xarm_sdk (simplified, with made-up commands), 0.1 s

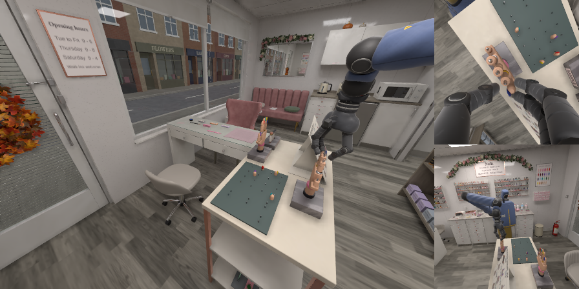R 779 -223 1099, 2 2 -100, 78 63 3, 27, tips 0 -25 177, 15 24 178, -15 25 178. Camera 142 26 1412, 83 30 -47, 34 -94 -1
arm.set_servo_cartesian([778.6, -223.4, 1098.6, 178.1, -0.2, 129.1])
arm.set_gripper_position(151)
arm.move_thumb(0.0, -25.2, 176.6)
arm.move_index(15.2, 24.3, 178.3)
arm.move_middle(-15.2, 24.6, 178.3)

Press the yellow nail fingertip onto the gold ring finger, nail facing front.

arm.set_servo_cartesian([779.8, -221.6, 1128.1, 178.1, -0.2, 129.1])
arm.set_gripper_position(150)
arm.move_thumb(0.0, -26.0, 176.8)
arm.move_index(15.2, 23.9, 178.3)
arm.move_middle(-15.2, 24.2, 178.2)
